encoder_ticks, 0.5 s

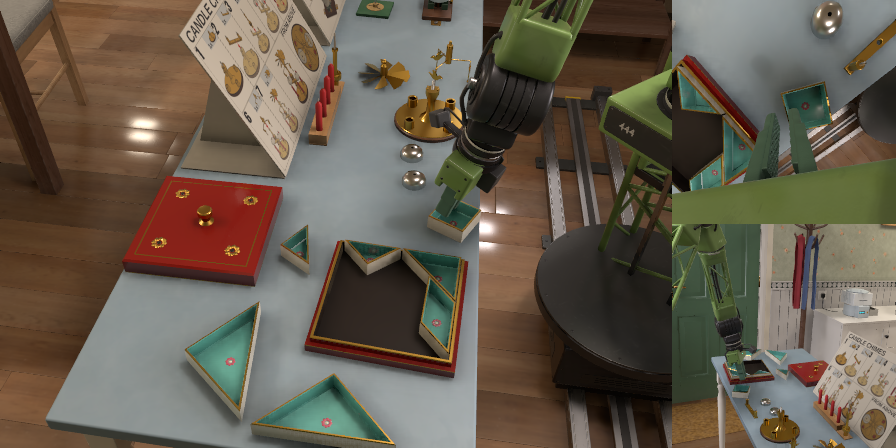R joints -3 31 129 -46 21 -63, 678 -28 855, 10 -25 -96, -94 -33 -1, 14. Torso joints 554. Base. Camera 1245 539 1574, -39 -61 -69, -84 55 -1
2012,2397,3517,1527,2287,1330,14,554,0,0,2048

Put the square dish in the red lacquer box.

2011,2402,3518,1512,2291,1336,14,554,0,0,2048
